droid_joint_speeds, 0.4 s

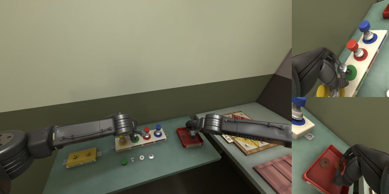R joints 97 83 -120 119 44 -46 63, 467 -365 795, 0 0 -100, 100 -10 0, 14, tips 13 20 90, 14 56 92, 5 37 57, -8 35 51, -18 34 46. L joints 83 16 -97 97 47 -65 70, 521 -69 824, 0 0 -100, -92 40 0, 13, tips 15 -21 91, 15 -56 92, 5 -37 54, -8 -35 49, -18 -34 44. Torso joints 629. Base. Camera 138 -26 1317, 80 -22 -56, -27 -96 0

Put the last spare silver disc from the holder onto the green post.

[0.00, 0.00, 0.00, 0.00, 0.00, 0.00, 0.00, 0.87, 0.000, 0.000, 0.000, 0.000, 0.000, 0.000, 0.000, 0.000, 0.000, 0.000, 0.000, 0.000, 0.000, 0.000, 0.000, -0.04, 0.00, -0.02, -0.02, -0.05, 0.03, 0.01, 1.00, -0.005, 0.000, -0.002, 0.000, 0.000, 0.000, 0.000, -0.002, 0.000, -0.002, -0.002, -0.002, 0.000, 0.000, 0.000, 0.000, 0.000, 0.000, 0.000]
